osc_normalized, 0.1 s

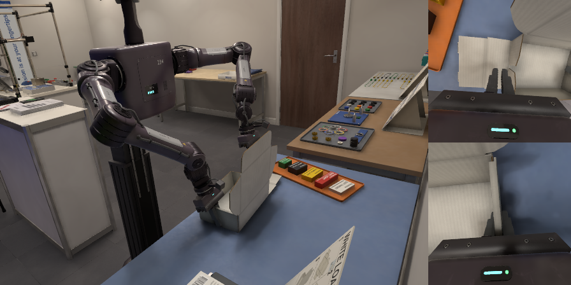R 460 -122 21, 38 2 -92, -5 -100 -5, 9. L 462 175 128, 27 -14 -95, -3 -99 13, 7. Base. Camera 930 -828 675, -51 77 -38, 85 53 -7

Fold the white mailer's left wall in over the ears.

[0.000, -0.002, 0.000, 0.044, -0.004, -0.005, 1.00, -0.012, 0.127, 0.013, -0.083, -0.016, 0.001, 0.85, 0.000, 0.000, 0.000]
